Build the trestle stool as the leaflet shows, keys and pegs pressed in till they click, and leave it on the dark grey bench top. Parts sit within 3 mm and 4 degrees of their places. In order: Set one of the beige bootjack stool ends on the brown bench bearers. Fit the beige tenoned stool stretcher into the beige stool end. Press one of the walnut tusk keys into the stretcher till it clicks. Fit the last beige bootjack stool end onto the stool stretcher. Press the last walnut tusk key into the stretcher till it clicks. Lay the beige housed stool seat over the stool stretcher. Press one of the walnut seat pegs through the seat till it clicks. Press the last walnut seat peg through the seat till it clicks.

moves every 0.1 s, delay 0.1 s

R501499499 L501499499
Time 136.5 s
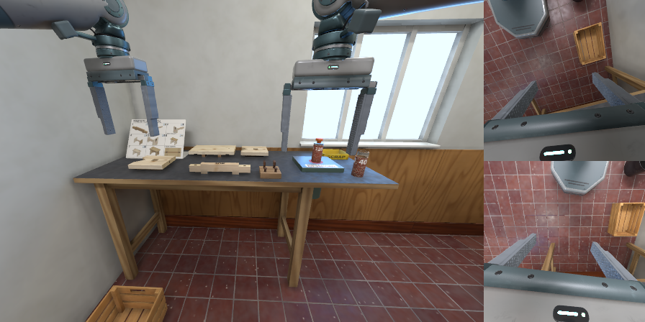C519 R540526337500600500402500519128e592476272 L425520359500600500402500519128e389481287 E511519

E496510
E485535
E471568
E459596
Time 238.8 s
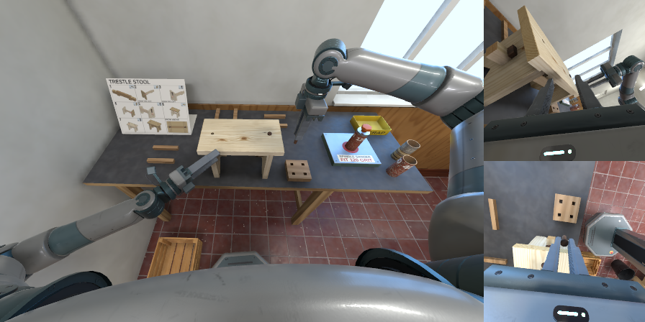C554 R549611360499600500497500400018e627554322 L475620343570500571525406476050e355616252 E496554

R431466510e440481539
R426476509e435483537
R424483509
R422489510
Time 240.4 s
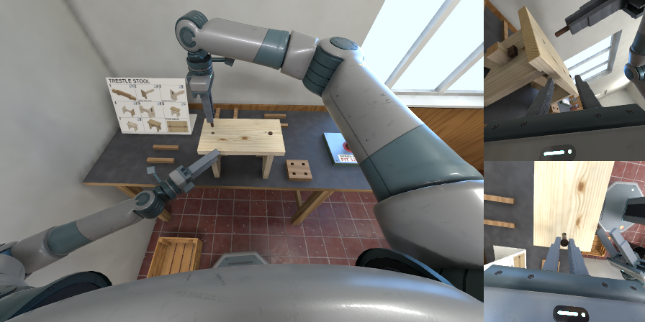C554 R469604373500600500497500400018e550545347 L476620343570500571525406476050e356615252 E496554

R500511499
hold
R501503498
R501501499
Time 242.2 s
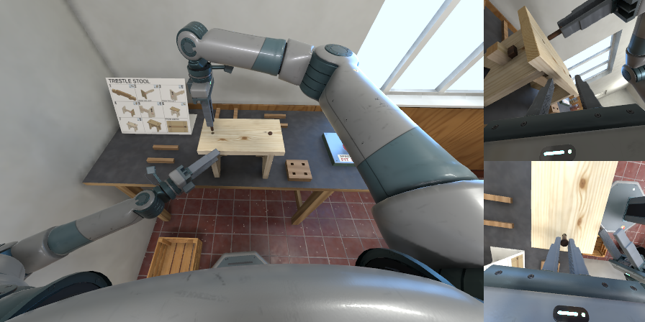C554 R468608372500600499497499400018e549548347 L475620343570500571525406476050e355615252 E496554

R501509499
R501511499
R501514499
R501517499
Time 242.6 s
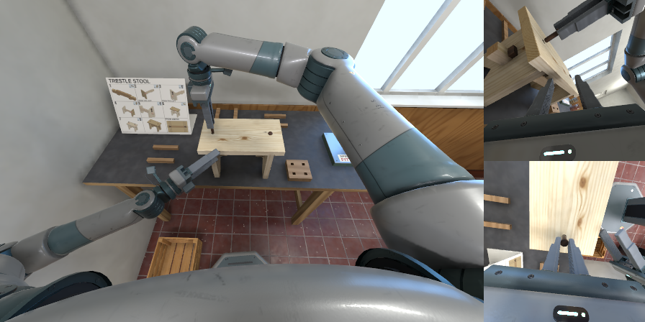C554 R468611372502600498497498400018e548550347 L476620343570500571525406476050e355615252 E496554

R502518499
R502517499
R502513499
R501509498500500500512
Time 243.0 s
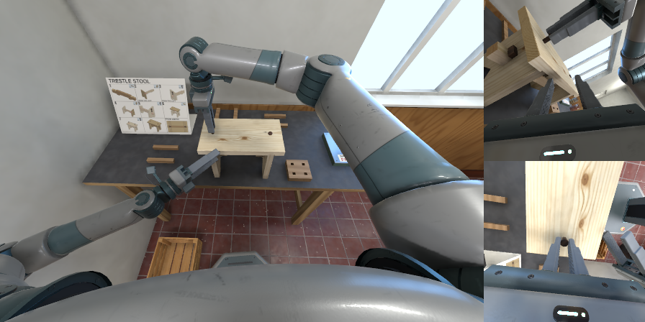C554 R468617373502600498497498400018e548553347 L476620343570500571524406476050e355615252 E496554

hold
hold
hold
R502498499
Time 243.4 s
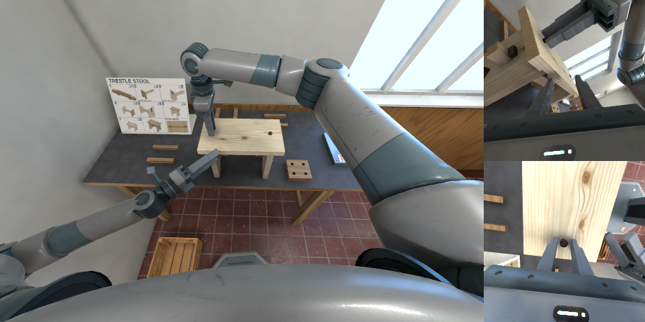C554 R468619372502600498497498400030e548555347 L475620343570500571525406476050e355615252 E496554

R502493498
R502488498
R502488499
R502491499
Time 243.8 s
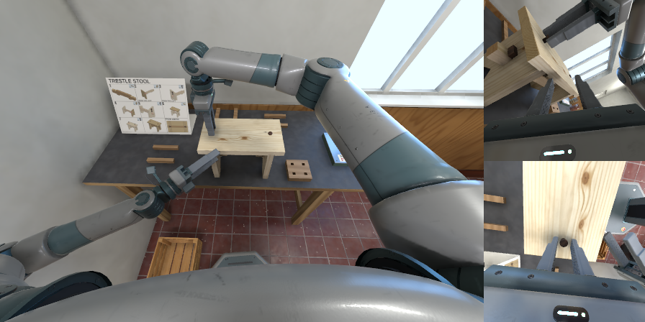C554 R468618372502600498497498400030e548554347 L475620343570500571525406476050e355615252 E496554

hold
R501497499
hold
R501498499500500500470
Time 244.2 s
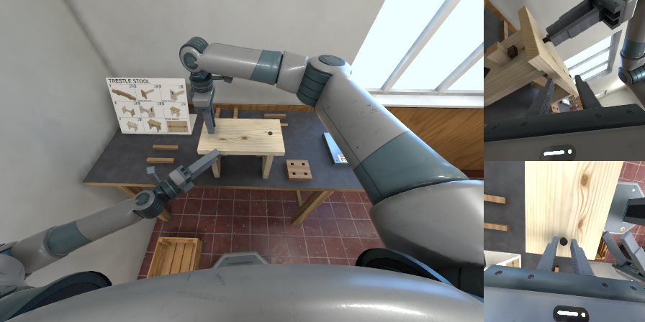C554 R468616372502600498497498400030e548553347 L475620343570500571525406476050e355615252 E496554

hold
hold
hold
R501501498
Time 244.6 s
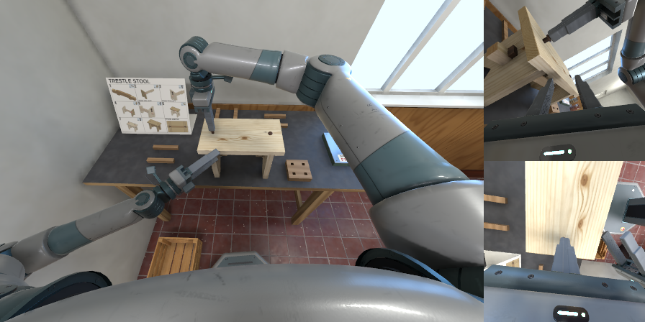C554 R468616372502600498497498400000e548553347 L475620343570500571525406476050e355615252 E496554

R501506498e498500500
R501510498e498503500
R502513499
R502516499
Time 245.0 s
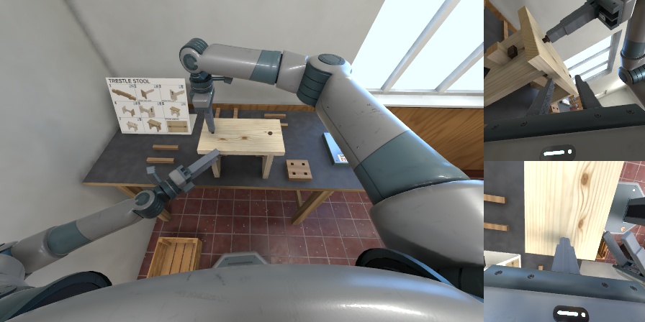C554 R468617372502600499497499400000e548552347 L475620343570500571525406475050e355615252 E496554

R502516499500500500500
R502515498
hold
hold
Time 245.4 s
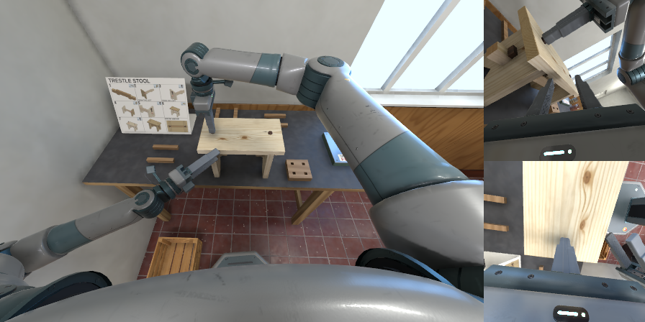C554 R468619373501600500497500400000e548554347 L475619343570500571525406475050e355615253 E496554

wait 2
R502502497
R502493497499500500510
R504478497
R509464497499500500532
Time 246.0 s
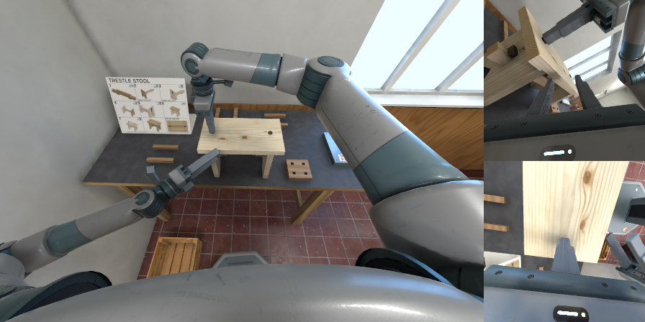C554 R468619373502600499497499400000e548554347 L475619343570500571524406476050e355615253 E496554

R521455497
R534455497500500500531
R545458497e540477500
R551462498500500500519e543479499
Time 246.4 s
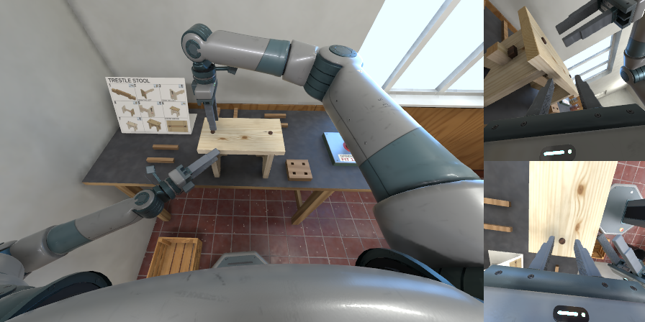C554 R473607372501600499497499400061e553548347 L476619343570500571524406475050e355615253 E496554

R547468497e541481497
R538474497e532487497
R525483497
hold
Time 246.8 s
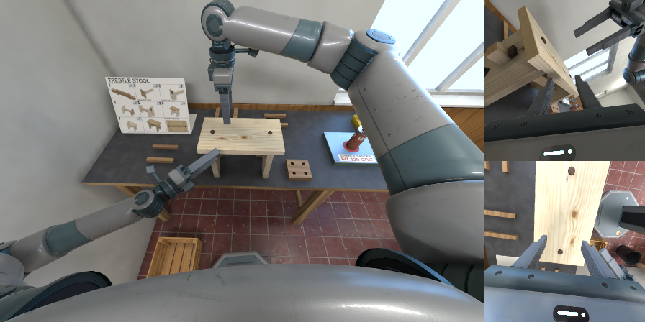C554 R487597372501600499497499400080e567541346 L475619343570500571525406476050e355615253 E496554

hold
hold
hold
hold
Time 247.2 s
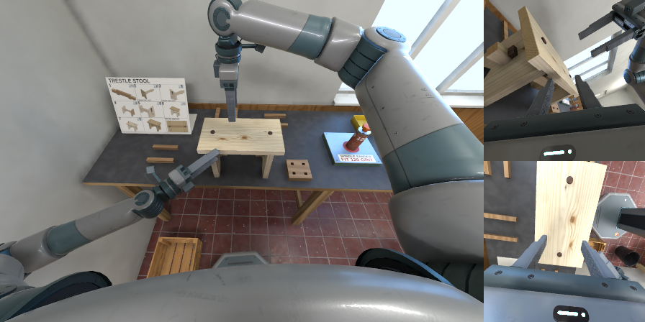C554 R490595372501600499497499400080e570540346 L475619343570500571524406476050e355615252 E496554

L498499491500500500508
L493499483500500500522
L486499471e493500463
L482500464500500500508e493501450
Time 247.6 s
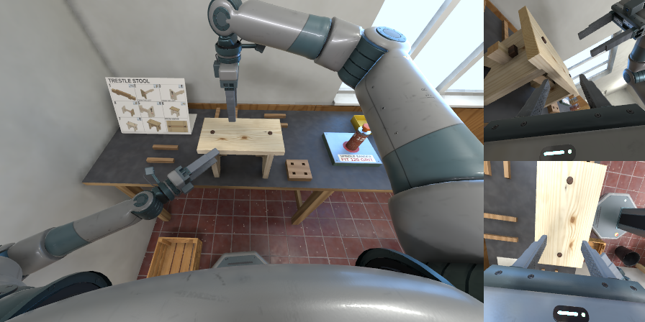C554 R490595372501600499497499400080e569540346 L474619341570500571524406476072e354615250 E496554

L482500464e494501448
L486499469e497500455
L491499480
hold
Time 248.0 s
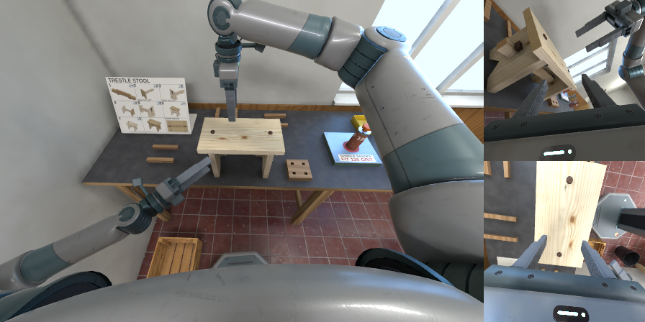C554 R490594372502600499497499400080e570540346 L469619331570500571524406476080e352614235 E496554

hold
hold
hold
hold
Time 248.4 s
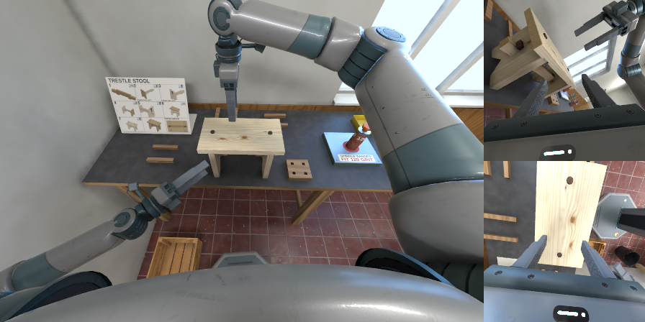C554 R490595372502600499497499400080e569540346 L467619328570500571524406476080e352614231 E496554

hold
hold
L502499499
hold
hold
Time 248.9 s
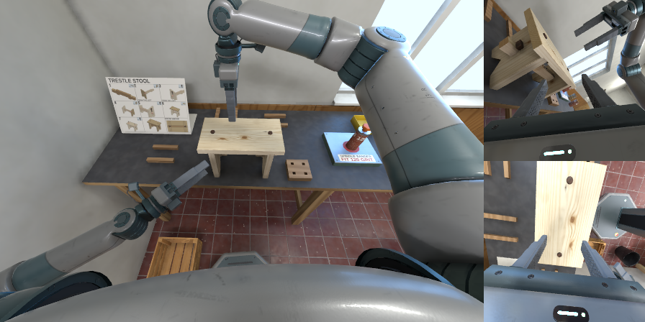C554 R490595372502600499497499400080e569540346 L468619328570500571524406476080e352614231 E496554

L502499498
hold
hold
L501499499
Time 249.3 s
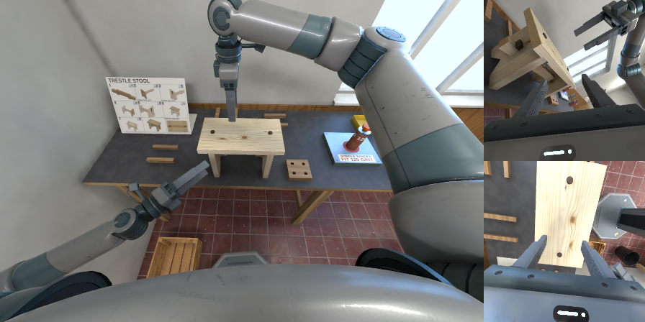C554 R490595372502600499497499400080e569540346 L468619328570500571524406476080e352614231 E496554

hold
hold
hold
hold
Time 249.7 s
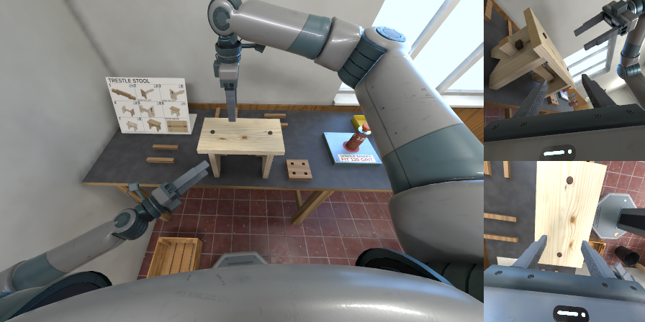C554 R490595372502600499497499400080e569540346 L468619328570500571524406476080e352614231 E496554

done
